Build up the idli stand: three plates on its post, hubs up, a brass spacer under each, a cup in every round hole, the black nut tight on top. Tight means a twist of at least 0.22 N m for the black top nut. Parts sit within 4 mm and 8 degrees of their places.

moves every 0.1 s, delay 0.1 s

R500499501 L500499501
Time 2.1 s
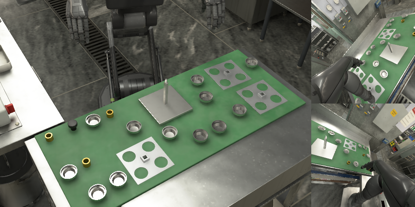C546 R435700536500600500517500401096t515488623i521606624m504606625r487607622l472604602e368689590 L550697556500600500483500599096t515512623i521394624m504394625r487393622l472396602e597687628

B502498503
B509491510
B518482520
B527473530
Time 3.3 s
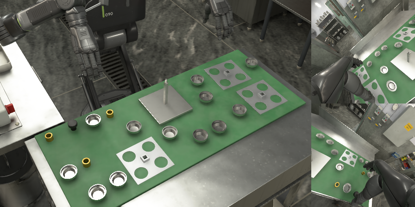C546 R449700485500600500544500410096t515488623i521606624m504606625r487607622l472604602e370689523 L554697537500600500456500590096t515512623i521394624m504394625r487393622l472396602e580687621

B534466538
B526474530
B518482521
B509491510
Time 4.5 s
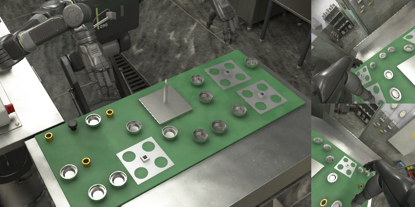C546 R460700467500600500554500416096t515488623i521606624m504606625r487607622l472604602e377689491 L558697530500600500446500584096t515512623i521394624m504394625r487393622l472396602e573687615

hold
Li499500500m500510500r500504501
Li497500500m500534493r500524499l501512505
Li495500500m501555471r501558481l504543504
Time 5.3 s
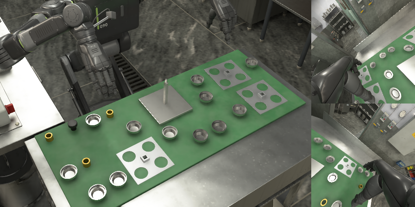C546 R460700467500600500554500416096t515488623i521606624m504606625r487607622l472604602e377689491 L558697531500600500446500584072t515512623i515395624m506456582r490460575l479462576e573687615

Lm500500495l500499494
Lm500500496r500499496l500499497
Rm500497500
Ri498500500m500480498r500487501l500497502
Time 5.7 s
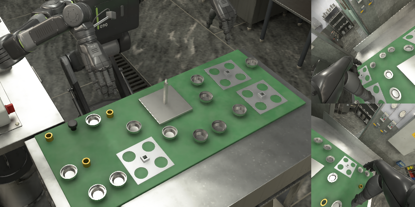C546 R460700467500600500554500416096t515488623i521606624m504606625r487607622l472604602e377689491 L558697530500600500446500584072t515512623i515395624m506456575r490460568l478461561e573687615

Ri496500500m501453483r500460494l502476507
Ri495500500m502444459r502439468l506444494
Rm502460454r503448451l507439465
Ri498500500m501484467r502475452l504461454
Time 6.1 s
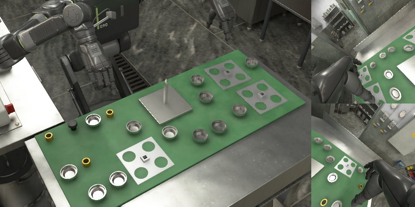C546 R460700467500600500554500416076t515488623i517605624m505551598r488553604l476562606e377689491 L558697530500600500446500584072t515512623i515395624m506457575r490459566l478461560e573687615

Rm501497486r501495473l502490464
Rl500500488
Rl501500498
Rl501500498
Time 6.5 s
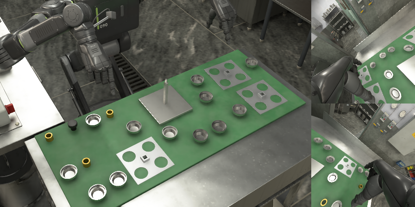C546 R460700467500600500554500416072t515488623i516605624m506544575r490540567l479538563e377689491 L558697530500600500446500584072t515512623i515395624m506457575r490459566l478461560e573687615

Rl500501497
Rl500501497
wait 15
R495503500t500502500i500499500
R490508500t500507502i500493502
R480516498501501499500t500512501i500489501
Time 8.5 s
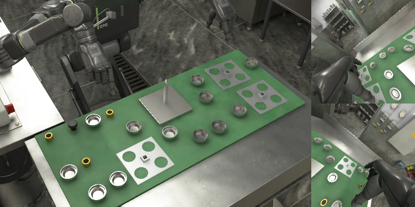C546 R459700467500600500554500416071t515488623i516605624m506544575r490540566l478539560e376690491 L558697531500600500446500584072t515512623i515395624m506457575r490459566l478461560e573687615

R472523497502502497500t500515501i500485501
R462530495503505494500i499488500
R457534495504508491500t500510500i500488500
R454537495505510490500t500511500i500488500
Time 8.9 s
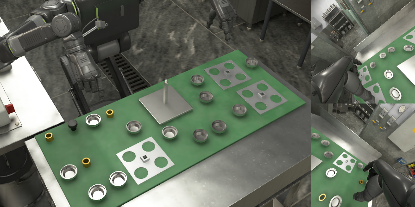C546 R449709466504600502551500414048t515504625i515589625m506544575r490540566l478539560e364696495 L558697531499600500446500584072t515512623i515395624m506457575r490459566l478461560e573687615

R455537495506510489500t500512500i500488500
R455538495505510489500t500510500i500495500
R455537495505510489500t500508500i500495500
R455537496504509489500t500500499i500496500m500500499r500500499 L500500501
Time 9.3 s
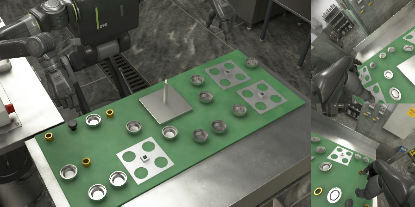C546 R429727463521597508537500407028t515517625i515576626m506544575r490540566l478539560e338702515 L558697530500600500446500584072t515512623i515395624m506457575r490459566l478461560e573687615

R456537496504509489500t500503499i500491499m500500497r500500497l501500497
R456539496503510489500t500501500i500499500m500500499r500501500l501500500
R457538496503510489500t500504500i500497500r500501500e478492540
R462534496502508490500t500501500i500503500m500500502r500500502
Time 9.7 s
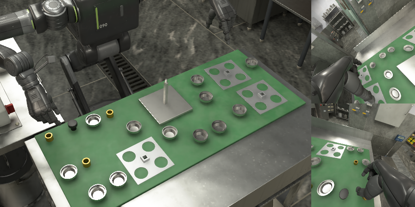C546 R414741461535593510526500404023t515520624i515570625m506544573r490540564l479539558e328700529 L558697530500600500446500584072t515512623i515395624m506457575r490459566l478461560e573687615

R468530496501506492500
R478523498501504496500
R488514499
R496506500
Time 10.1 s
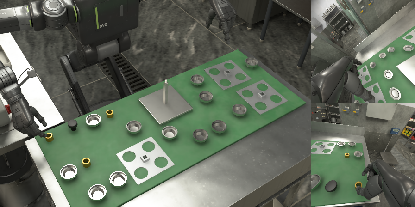C546 R401753460546588508518500402023t515521624i515573625m507544575r490540566l479539560e323698539 L557697531500600500446500584072t515512623i515395624m506457575r490459566l478461560e573687615

R499502500
hold
hold
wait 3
R502498501
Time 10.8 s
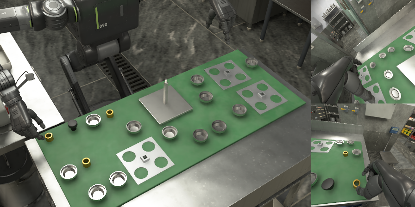C546 R400755460546588508517500401023t515521624i515573625m507544575r490540566l479539560e323698539 L558697530500600500446500584072t515512623i515395624m506457575r490459566l478461560e573687615

hold
R502498501
R501498501
hold
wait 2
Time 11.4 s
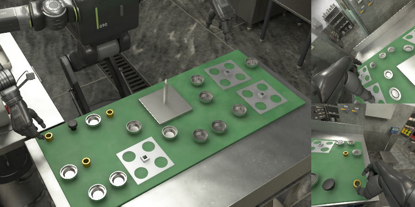C546 R400755460546588508517500401023t515521624i515573625m507544575r490540566l479539560e323698539 L558697530500600500446500584072t515512623i515395624m506457575r490459566l478461560e573687615

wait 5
R502510502 L505503500t500497501i500509502
R503521503 L509508499t500491502i500514502
R504526503 L518517497500500501500t500489501i500516501
R503520501499500500500t500502500i500498500 L525525495499500502500t500488501i500512500
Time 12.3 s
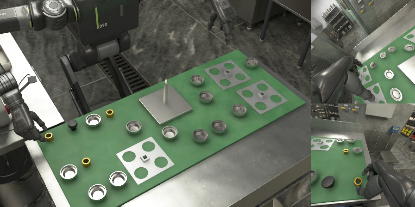C546 R401760460546588508517500401023t515521624i515573625m507544575r490540566l479539560e324698538 L560699530500600500446500584061t515507625i515406626m506457575r490459566l478461560e573688616

R502513501t500504500i500496500 L533534493496501506500t500490500i500511500
R501505501 L538538493494501508500t500490500i500512500
R500502501500500500500t499504500i499496500 L541540493493501510500t500490500i500512500
Rt499504500i499496500 L541541492493501510500t500490500i500510500
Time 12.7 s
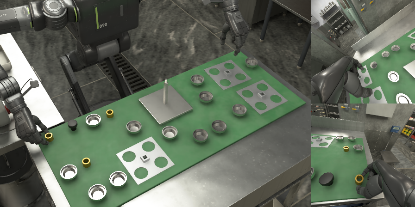C546 R401764461546588508517500402019t516523624i515570625m507544575r490540566l479539560e324698536 L573713527491599495447500585040t515494625i515421626m506457575r490459566l478461560e575696621

Ri500496500 L540541491493501510500t500491500i500505500
Rt499504500i500495500 L540541491493500510500t500491500i500503500
Rt499505500i500495500 L539541491493500510500t500500499e500517502
Ri500496500 L539542491493501510500t500498499i500506499m500500499r500500499l501500499
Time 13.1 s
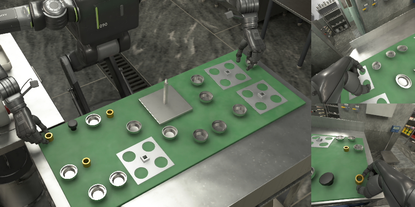C546 R401764461546588508517500402017t516523625i515565625m507544575r490540566l479539560e324698536 L588730523477596486448500585025t515483625i515428626m506457574r490459566l478461560e575705625

Rt499506500i500501500 L539542491493501510500t500498500i500501500m500499500r500501500
R501501500t499507500 L538542491494501510500t500495500m500499500
R502498500i500502500 L534538492495500508500t500499500m500500501r500500501
R503492500t500508499 L528533493496500506500t500496499i500504499m500500499r500499500
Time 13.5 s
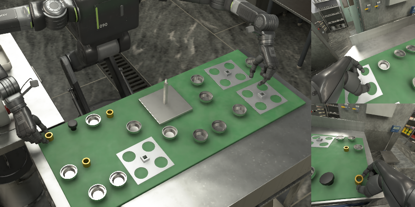C546 R401764461546588508517500402013t515527625i515565625m507544575r490540566l479539560e324698536 L605748519462590478449499586022t515480624i515429626m506456574r490460566l479461559e574715619

R509482502t500504499i500499500 L519523495t500498500i499500500m500501500l500500501
R516473507t501506498i501494498m500500499r500500499l500500499 L510515498
R528468512m500500497r500500497l500500498 L504506500m500500501
R537468517i500496499l500500497 Li500499500
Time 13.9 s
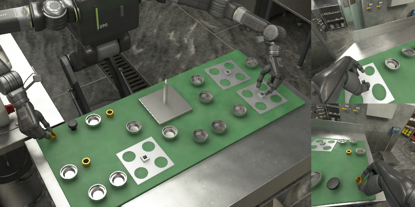C546 R406757462546588508517500401006t515532624i516563625m507544574r490540566l479539559e324698537 L610756518459588477449500586020t515478624i515429626m506457574r490459566l479461560e573718614

R545471519t500502500i500498500m500500497r500500497
R548474519t499500501i499501501m500500502r500500502l500500502
R550477520t499501501i500500501
R550479520t499502501i500499501
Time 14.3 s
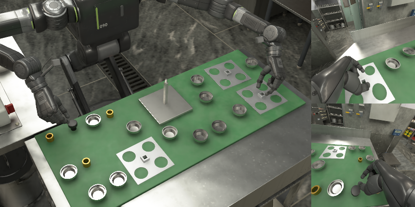C546 R424746470546588508517500401003t515534624i516561625m507544573r490540564l479539558e327700530 L610756518460588476449500586020t515478624i515429625m506456575r490459566l479461560e573718613

R551480521t500504501i500497501
R550482521t500504500i500496500
R533489515t500505500i500495500e523505472
Rt500506500i501494500e509498489
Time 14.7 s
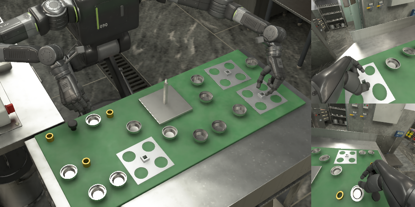C546 R444739477546588508517500401000t515538625i516558626m507544574r490540566l479539560e338704515 L610756518460589476449500586020t515478624i515429625m506456575r490459566l479461560e573718613

R500499501
Rt500502499i500496499
Rt501507498i501494498m500500499r500500499l500500499
Rt501510497i502491497m500500497r500500497l501500497
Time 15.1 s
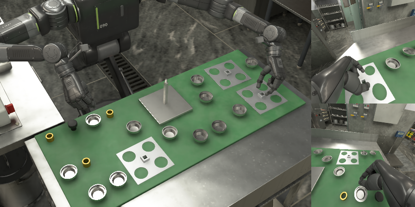C546 R445738478546588508517500401000t515541625i516554626m507544574r490540566l479539560e340704512 L610756518460588476449500586020t515478624i515429625m506456575r490459566l479461560e573718613

R499499500t501506498i501495498r500500498l501500498
R495500499t500497500i500502500m500500499
R488502497t500485500i499513500m500500502r500500502l500500501
R479506493t500480500i498519500l500500502
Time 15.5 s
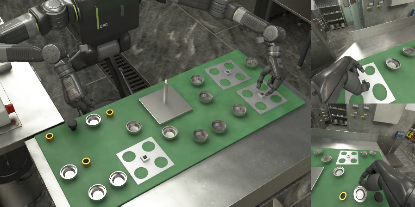C546 R444739477546588508517500402000t515541625i517555626m507544572r490540564l479539558e340704512 L610756518460588476449500586020t515478624i515429625m506456575r490459566l479461560e573718613

R470509488t500481500
R462511484
R456513482
R454515481t500499500
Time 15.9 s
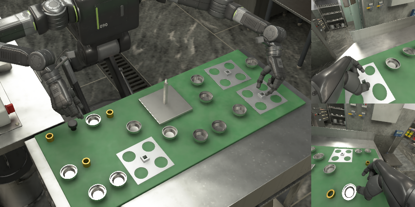C546 R432743472546588508517500402022t515521625i515573626m507544574r490540566l479539559e333703521 L610756518460588476449500586020t515478624i515429625m506456575r490459566l479461560e573718613

R454515481
R455515481
R456516482
R461515484e494499514
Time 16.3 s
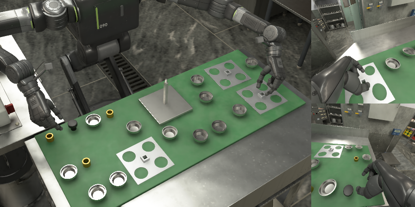C546 R413749464546588508517500402023t515521625i515573626m507544574r490540566l479539559e326699533 L610756518460588476449500586020t515478624i515429625m506456575r490459566l479461560e573718613

R470512488
R481509493
R489508497
R496504499
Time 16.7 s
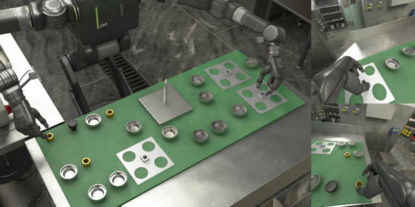C546 R402754460547588508517500402023t515521625i515573626m507544574r490540566l479539559e324699538 L610756518460589476449500586020t515478624i515429625m506456575r490459566l479461560e572718613

hold
hold
R501508501 L501498501
R502517502 L502497501
R501521502 L502497501
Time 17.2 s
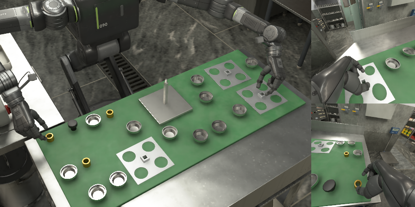C546 R402756459546588508517500402023t515521625i515573626m507544574r490540566l479539559e324699537 L610756518460589476449500586020t515478624i515429625m506456575r490459566l479461560e573718613

R500518501t500504500i500496500
R500511501t500506500i500494500
R500505501t500506500i500494500
Rt500506500i500494500
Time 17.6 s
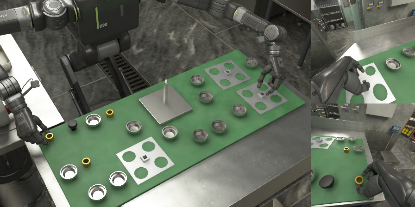C546 R402764460546588508517500402019t515524625i515570626m507544574r490540566l479539559e325699536 L611755518460588476449500586020t515478624i515429625m506456575r490459566l479461560e573717613

Rt500500499i501494500
Ri501494500
Rt500503499i500497499
Rt500507499i500495498m500500499r500500499l500500499
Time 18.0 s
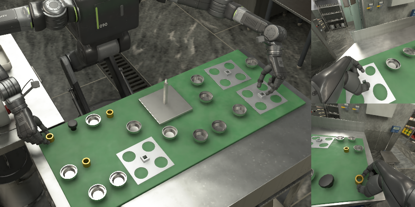C546 R402764460546588508517500402013t515525624i516563626m507544574r490540566l479539559e325699535 L611755518460588476449500586020t515478624i515429625m506456575r490459566l479461560e573717613

Rm500500497r500500497l500500498
Rt500505499l500500497
Rm500500497r500500497
R501495501m500500497r500501498l500501498
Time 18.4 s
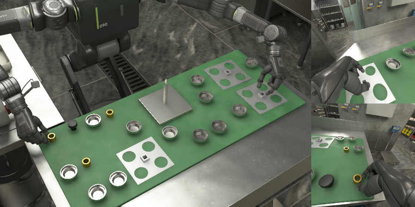C546 R402764460546588508517500402006t515531623i516560624m507544571r490540563l479539557e325699535 L611755518460588476449500586020t515478624i515429625m506456575r490459566l479461560e573717613

R504489502
R511482505t500501500r500501499
R520477509
R532473514 L500499501
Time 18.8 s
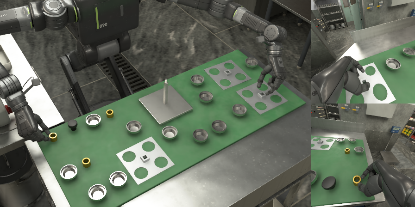C546 R404761460546588508517500401005t515532623i516559624m507544569r490541561l478540556e324699536 L611755518460589476449500586020t515478624i515429625m506456575r490459566l479461560e573717613

R541472518
R546473520t500501500i500499500r500500499l501500499
R548475520t500502501i500500501m499499506r500499505l501499504
R549476520
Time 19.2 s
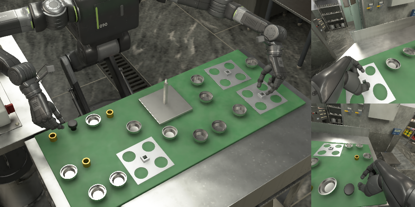C546 R421749468546588508517500401004t515533623i516558624m507544569r490541561l479540555e328701528 L611755518460588476449500586020t515478624i515429625m506456575r490459566l479461560e573717613

R550478521t500502501i500499501l500499504
R550479522t500504501i500497501
R549481521t500504500i500496500
R532487514t500505500i501495500
